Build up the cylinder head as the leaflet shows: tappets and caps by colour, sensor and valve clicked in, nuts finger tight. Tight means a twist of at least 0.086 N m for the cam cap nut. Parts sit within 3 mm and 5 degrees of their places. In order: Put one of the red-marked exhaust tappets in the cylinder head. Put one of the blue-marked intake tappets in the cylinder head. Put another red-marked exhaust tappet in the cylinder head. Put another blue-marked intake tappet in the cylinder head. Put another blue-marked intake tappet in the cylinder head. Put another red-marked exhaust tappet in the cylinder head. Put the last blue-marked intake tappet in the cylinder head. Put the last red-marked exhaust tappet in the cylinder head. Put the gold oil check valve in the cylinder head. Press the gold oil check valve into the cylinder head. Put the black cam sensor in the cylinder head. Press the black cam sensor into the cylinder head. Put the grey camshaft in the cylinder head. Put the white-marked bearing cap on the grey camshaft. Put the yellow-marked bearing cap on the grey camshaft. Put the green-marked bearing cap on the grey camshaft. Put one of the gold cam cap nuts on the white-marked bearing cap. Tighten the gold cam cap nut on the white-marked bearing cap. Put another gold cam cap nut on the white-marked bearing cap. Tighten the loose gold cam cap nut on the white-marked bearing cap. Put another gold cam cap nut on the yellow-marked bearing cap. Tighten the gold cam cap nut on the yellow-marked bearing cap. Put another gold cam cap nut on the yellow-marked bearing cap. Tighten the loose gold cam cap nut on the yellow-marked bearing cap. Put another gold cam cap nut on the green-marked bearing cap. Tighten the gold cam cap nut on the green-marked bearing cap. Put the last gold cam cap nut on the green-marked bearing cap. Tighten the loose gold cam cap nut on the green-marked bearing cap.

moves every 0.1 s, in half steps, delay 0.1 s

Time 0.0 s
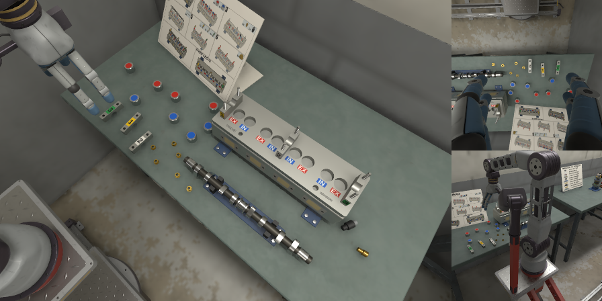C565 R418598338500600500423500564126t518426647i518574647m482574647r482426647e370514260

hold
B500495500
B500483500
B500467500
B500453500
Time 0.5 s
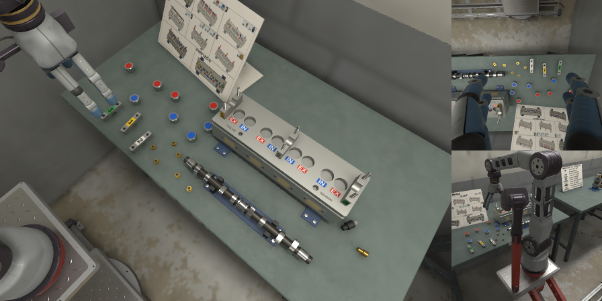C565 R421598335500600500423500564126t518426647i518574647m482574647r482426647e372514258

B500445499
B500443499
B500448500
B500458500
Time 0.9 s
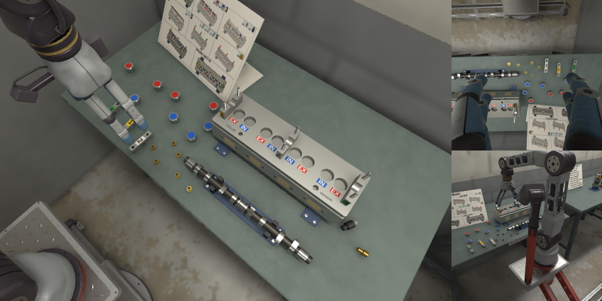C565 R439598320500600500423500564126t518426647i518574647m482574647r482426647e389514245

B500472500
B500488500
hold
hold
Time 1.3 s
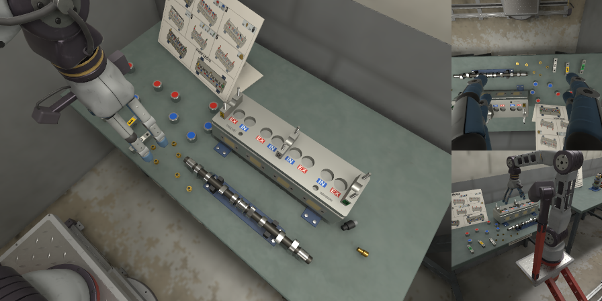C565 R447598313500600500423500564126t518426647i518574647m482574647r482426647e399514236

hold
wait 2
E502500
E516498
E538495
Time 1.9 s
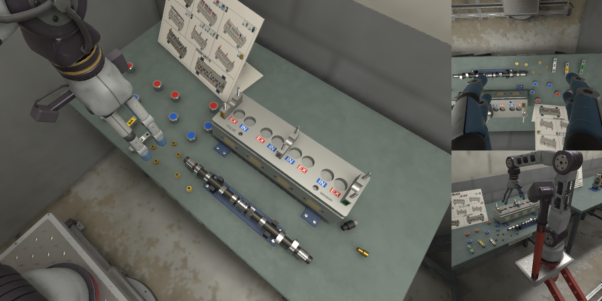C565 R446598314500600500423500564126t518426647i518574647m482574647r482426647e398514236

E553493
E549494
hold
hold
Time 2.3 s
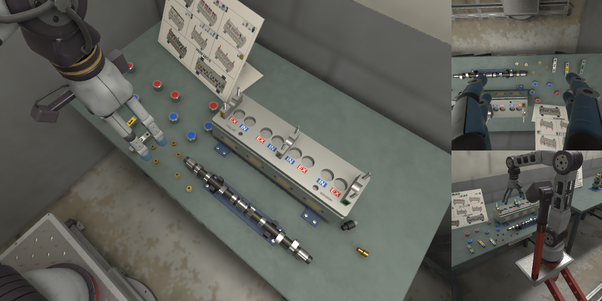C565 R447598314500600500423500564126t518426647i518574647m482574647r482426647e398514236

hold
hold
hold
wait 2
R500496506500504500500t500503500i500497500m500497500r500503500
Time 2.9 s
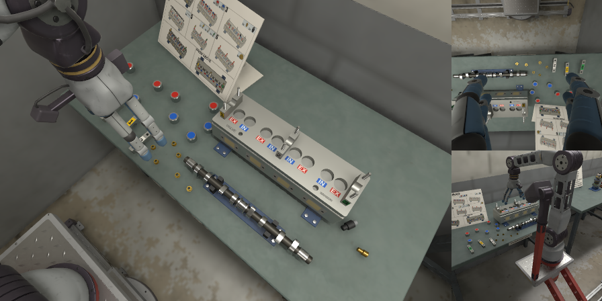C565 R447598314500600500423500564126t518426647i518574647m482574647r482426647e398514236

R500496513500508500500t500507500i500493500m500493500r500507500
R501506527500512500500t500510500i500491500m500491500r500509500
R502522538500518500500t500510500i500490500m500490500r500510500
R503536549500526500500t500509500i500490500m500490500r500510500
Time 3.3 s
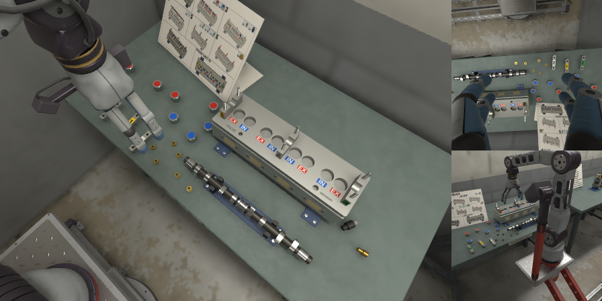C565 R447598318500600500428500569113t518435647i518565647m482565647r482435647e399514238

R502546554500530500500t500506500i500490500m500490500r500510500
R503556562500534500500t500505500i500489500m500489500r500511500
R503562568500536500500t500505500i500489500m500489500r500511500
R503566571501536498500t500507500i500489500m500489500r500511500
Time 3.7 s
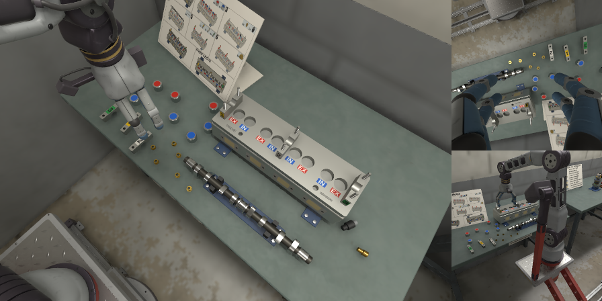C565 R447609330500600499445501584091t518444647i518552647m482552647r482448647e405515250

R502566569503536500500t500508500i500489500m500489500r500511500
R503564568503536500500t500508500i500489500m500489500r500511500
R503566568502538501500t500508500i500489500m500489500r500511500
R503566568500536500500t500508500i500490500m500490500r500510500
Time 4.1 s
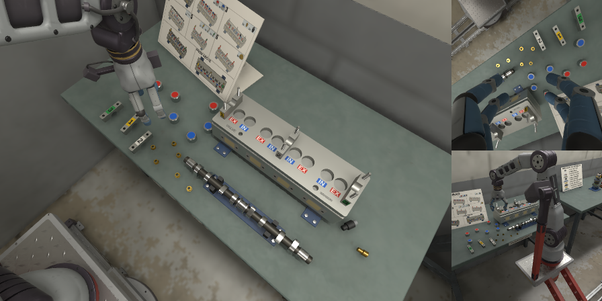C565 R448622344500600499470501595068t518454647i518539647m482539647r482461647e412519266

R503568568500536500500t500508500i500495500m500495500r500505500
R503568568501536498500t500509500i500496500m500496500r500504500
R504568566503536500500t500505500
R502568567503536500500t500505500
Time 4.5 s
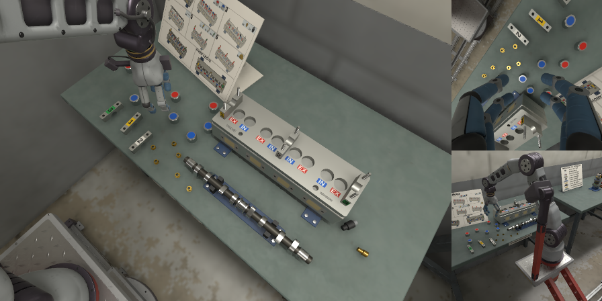C565 R448637359500600499496501600050t518465647i518531647m482531647r482469647e417527282

R502568567501536498500t500504499i500495499m500495499r500505499
R503568565500534500500t500511498i500484496m500484496r500516496
R504570566502534501500t500502500i500501500m500501500r500499500
R504570564503534500500i500505501m500505501r500495501
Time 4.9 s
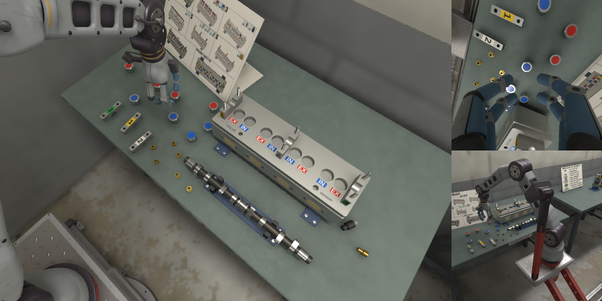C565 R449651373500600499522501598033t518473646i518522645m482522645r482478645e421537297

R501568561501532498500
R502560554501530498500t500499500
R503554547501526498500
R502544535502520501500
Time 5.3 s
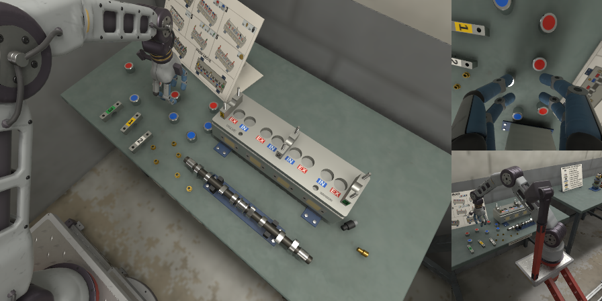C565 R449665385500600499544501590043t518470647i518529647m482529647r482471647e424550310

R501538527502514501500
R501530517501508498500
R499520510501504498500
R500510503
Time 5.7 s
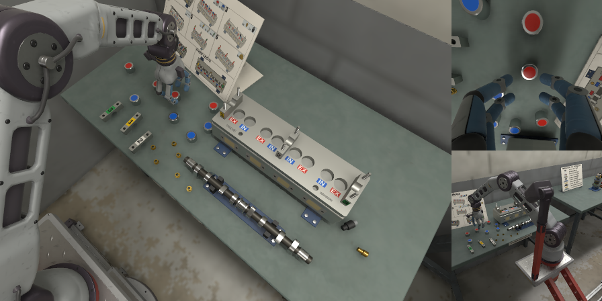C565 R450672391500600499552500585043t518470647i518529647m482529647r482471647e425557317

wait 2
R500500500
R500502500
R502510504
R504520508
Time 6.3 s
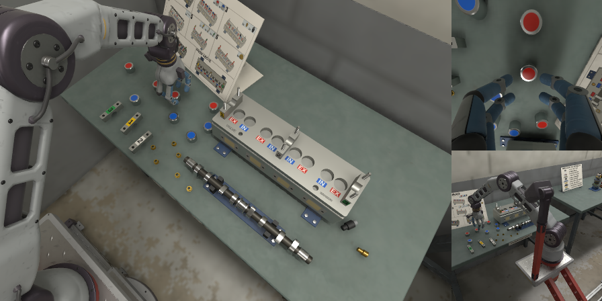C565 R450673391500600500552500585043t518470647i518529647m482529647r482471647e425558317

R502526507
R500526503t500502500i500498500m500498500r500502500
R500522500500500500500t500505500i500494500m500494500r500506500
R500518500t500508500i500491500m500491500r500509500
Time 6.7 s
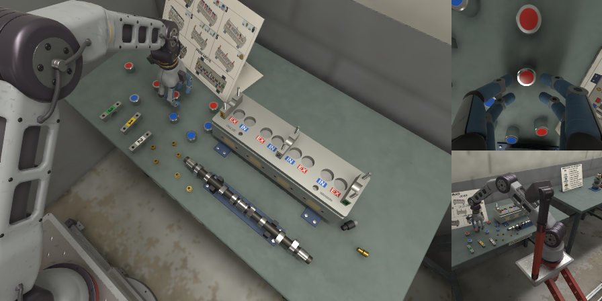C565 R450678392500600500552500585042t518470647i518529647m482529647r482471647e426561319

R500510500t500510500i500489500m500489500r500511500
Rt500505500i500498500m500494500r500505500
Rt500499500i500500499m500495500r500505500
Rt500507497i500488496m500492497r500508497
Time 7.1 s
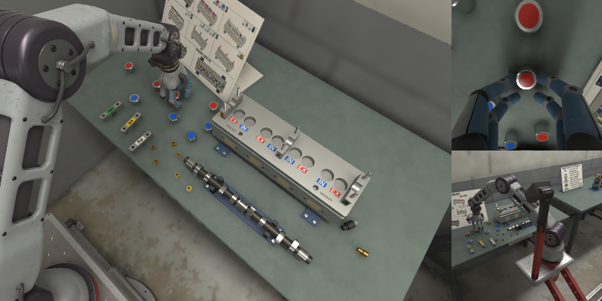C565 R450680392500600500552500585031t518477647i518524648m482519647r482481647e426563320

Rt500514495i500478492m500484493r500517493
Rt500520493i500472489m500479490r500521490
R500498500t500519493m500485492
R500484500t500520493i500472489m500489495
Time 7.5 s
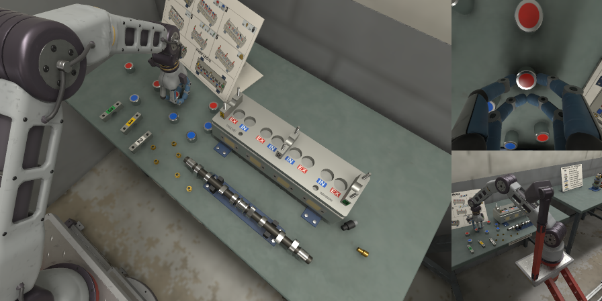C565 R450680392500600500552500585029t518477647i518522647m482506642r482494642e426563320

R500466500t500519493r500510495
R501440498
R504420498
R512398492
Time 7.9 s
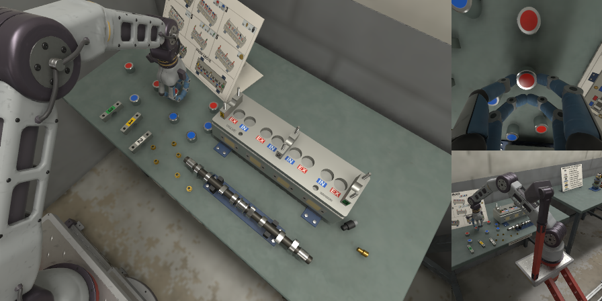C565 R450674392500600500552500585028t518478647i518522647m482506642r482494642e425559318

R522388487497502500500
R536384476
R551392467500504500500
R568404456500506500500
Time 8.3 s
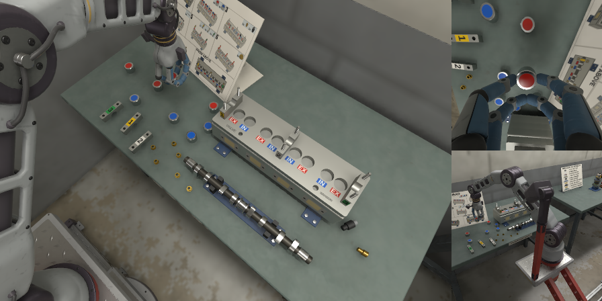C565 R454651389500600499553501585028t518478647i518522647m482505642r482494642e425549310

R581420447500506500500
R591438441499506502500
R596454435499506502500
R603472433500506500500
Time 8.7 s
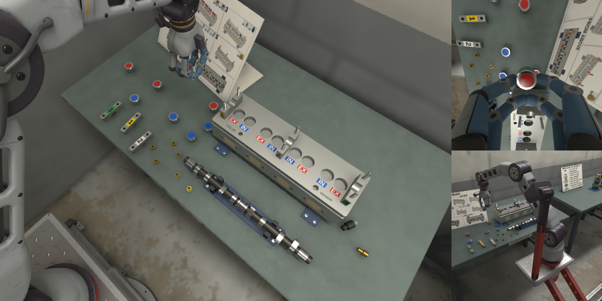C565 R471633378500600500557501582028t518478647i518522647m482505642r482494642e430542299

R605486431498508499500
R601506433498508499500
R593524439500506500500
R574540449500504500500
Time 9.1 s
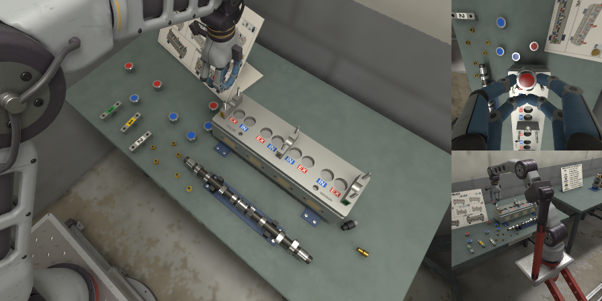C565 R492630364499600499561501579028t518478647i518522647m482505642r482494642e440541292

R554552464498504499500
R530562480
R515564492
R505554497
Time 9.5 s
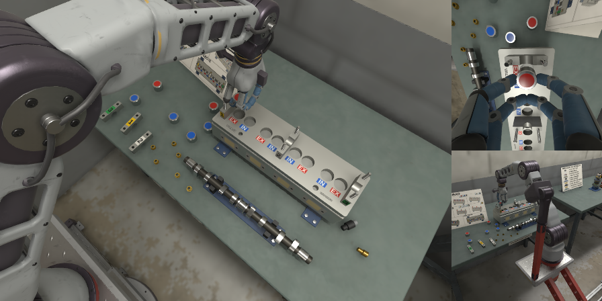C565 R505640356499600499563501578028t518478647i518522647m482505642r482494642e447545291

R501534498
R498518499
hold
hold
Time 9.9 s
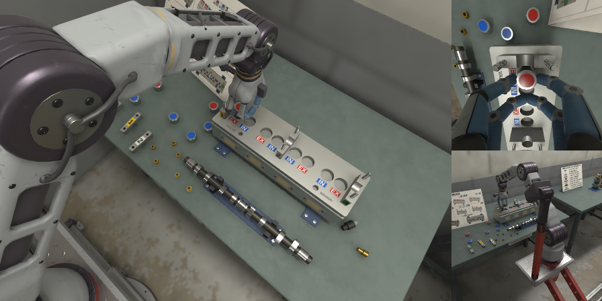C565 R505649356500600499563501578028t518478647i518522647m482505642r482494642e449547293

hold
hold
hold
R499498502
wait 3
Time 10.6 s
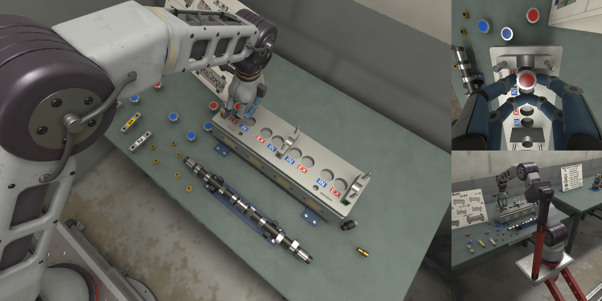C565 R505649356500600499563501578028t518478647i518522647m482505642r482494642e449547293

R498506499
R500512497
R500512497
R500508500
R500508500
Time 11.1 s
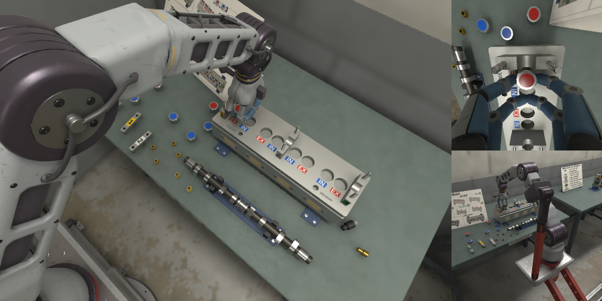C565 R505651356500600499563501578028t518478647i518522647m482505642r482494642e449547293

R500508500
R500508500
R499512502
R500514500
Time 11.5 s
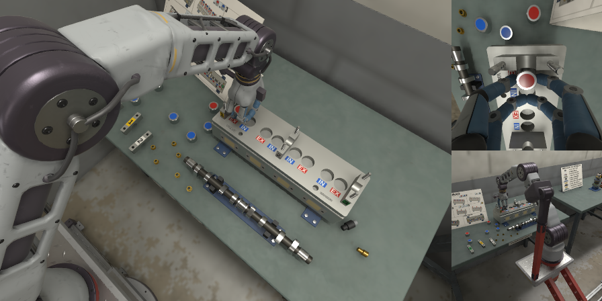C565 R505652356500600499563501578028t518478647i518522647m482505642r482494642e449548294

R498510499
R498506499
hold
R500502500
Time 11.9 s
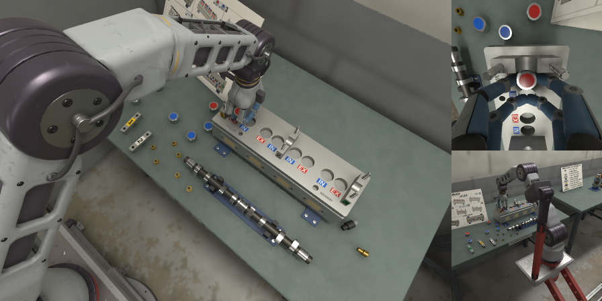C565 R505654356500600499563501578028t518478647i518523647m482505642r482494642e450549294

hold
Rt500515495i500479493m500492497r500508497
Rt500505499i500493499m500497499r500503499
Rt500499500i500500501m500500499r500500499
Ri500501500m500501500r500500499
R500504500500500500500r500499500
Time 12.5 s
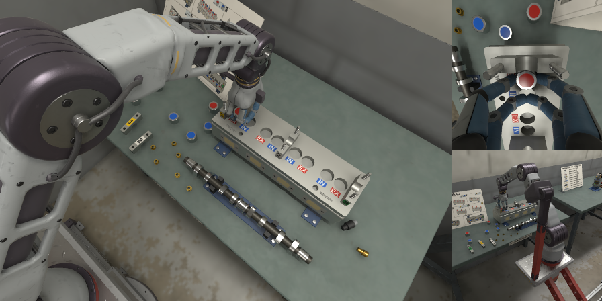C565 R505654356500600499563501578030t518476647i518523647m482506642r482493642e450549294

Rt500500499i500501500m500501500r500499500
Rt500498499i500503500m500503500r500497500
Rt500494500i500508500m500511502r500489502
Rt500489500i500513500m500519503r500481503
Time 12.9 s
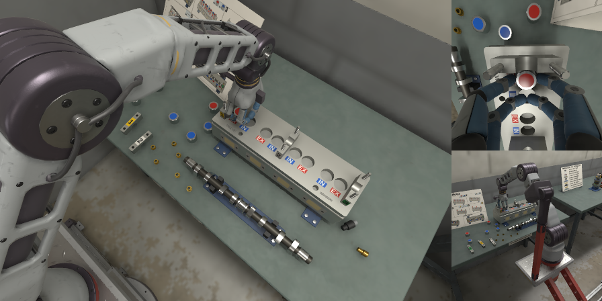C565 R505654356500600499563501578033t518475646i518524646m482508642r482492642e450548294

Rt500493500i500514500m500519503r500481503
Rt500498500i500512500m500514502r500487502
Rt500502500i500509500r500493501
Ri500506501m500504501r500496501
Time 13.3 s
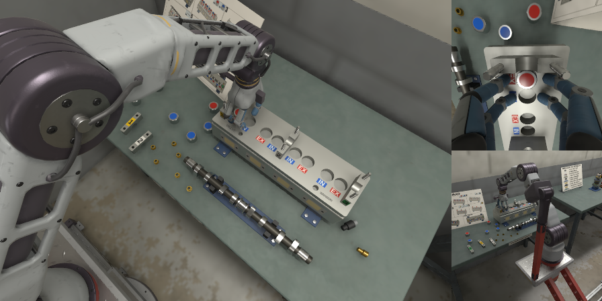C565 R505654356500600499563501578053t518466646i518536646m482528646r482472645e450549294

Ri500503501m500503501
Ri500498501
Ri500496500
Ri500495500
R500500500
R500486500i500495500
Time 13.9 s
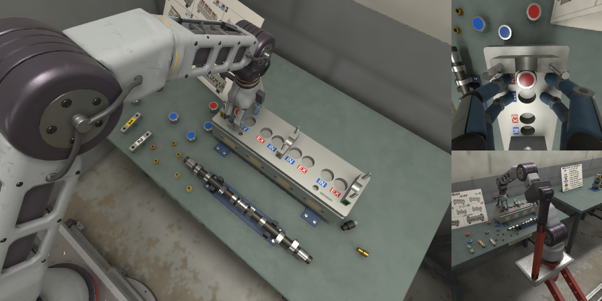C565 R505654356500600499563500578053t518468647i518537646m482531646r482468646e450548294

R500466500t500502500i500499500m500499500r500501500
R497442500i500497500
R493430502t500502500i500497500m500496500r500503500
R476430506t500508498i500488498m500488497r500512498
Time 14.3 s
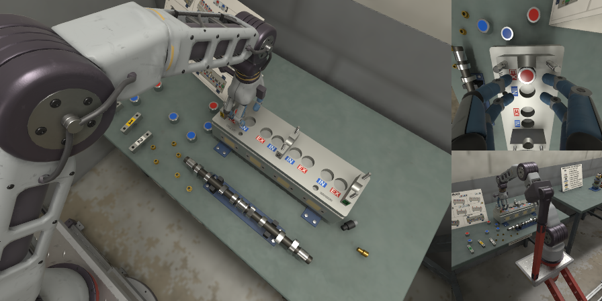C565 R505648356500600499563501578048t518469647i518533646m482531647r482469646e448546292

R456440512t500501500i500498500m500499500r500501500
R424456520m500503501
R399470525t500496501
R382490529
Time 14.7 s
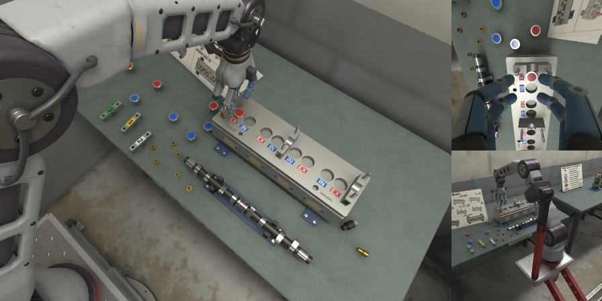C565 R496635358500600499563501578040t518472646i518528646m482527646r482473646e441540290

R378508531
R378530531
R385546529
R400566526
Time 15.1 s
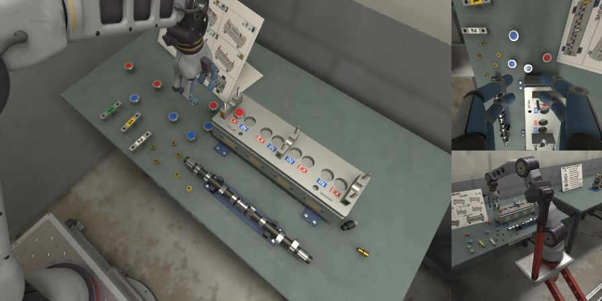C565 R470636364500600499563501578043t518470647i518530646m482529647r482471646e428535290

R418582520
R442598514
R464606509
R482598503
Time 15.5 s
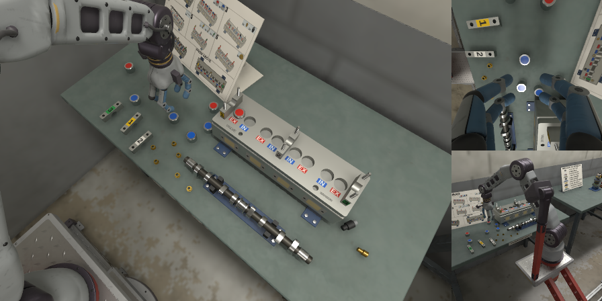C565 R452653368500600499563501578044t518470647i518530646m482529647r482471646e423538297

R492580501
R500556500
R500538500
R500520500
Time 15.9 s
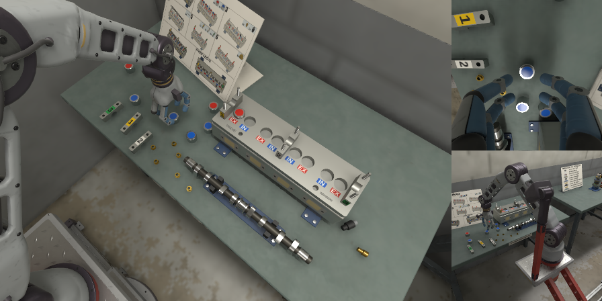C565 R450670369500600499563501578044t518470647i518530646m482529647r482471646e425545305

R500506500
hold
hold
R500510500
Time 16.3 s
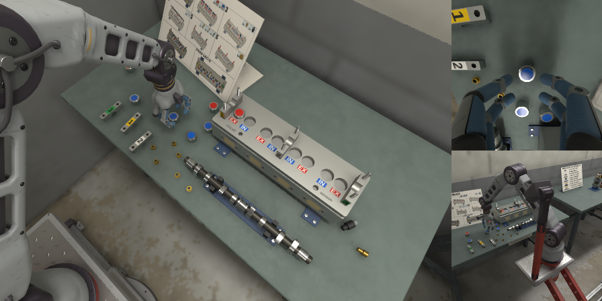C565 R450673369500600499563501578044t518470647i518530646m482529647r482471646e425546306

R502522501
R500528503
R500526500t500502500i500499500m500498500r500501500
R498522499t500505500i500495500m500494499r500504500
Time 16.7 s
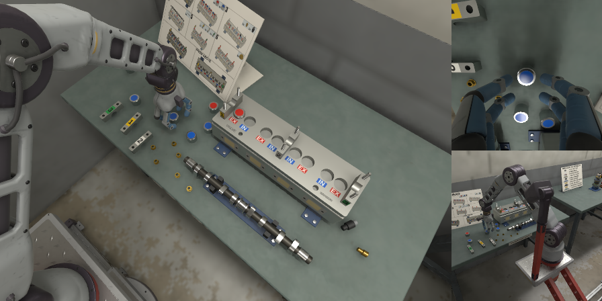C565 R450677369500600499563501578044t518470647i518530646m482529647r482471646e426548308

R500518500t500508500i500492500m500491499r500508500
Rt500510500i500490500m500489500r500510500
R500502500t500502500i500499500m500499500r500501500
R500500500t500506497i500491497m500493497r500507497
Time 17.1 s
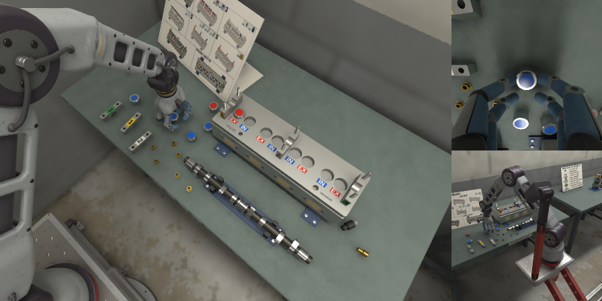C565 R450680369500600499563501578031t518477647i518524647m482520647r482479646e427550309

Rt500512495i500481493m500485493r500515494
Rt500516493i500475490m500479491r500521491
Rt500516494i500477491m500485494r500515494
R500498500t500518494i500475491m500491497r500509497
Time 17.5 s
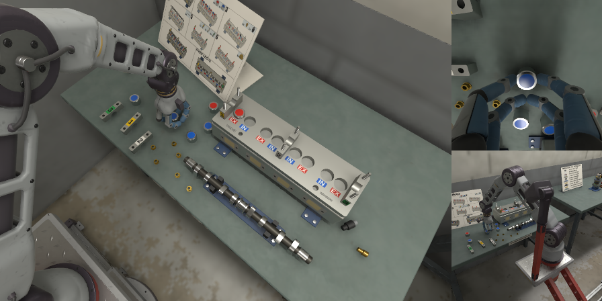C565 R450680369500600499563501578028t518478646i518523646m482506640r482493640e427550309

R500484500m500493498
R500468500
R500446500
R503428500
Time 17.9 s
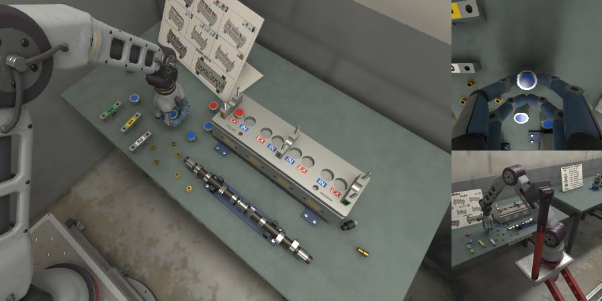C565 R450676369500600499563501578028t518479646i518523646m482505641r482493641e426548308

R507406498
R514394496
R525386492
R539388488
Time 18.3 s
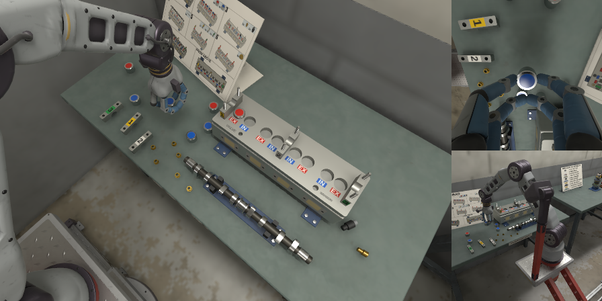C565 R452656368500600499563501578028t518479646i518523646m482505641r482493641e424539299

R554394482
R568404478
R582418474
R594434472
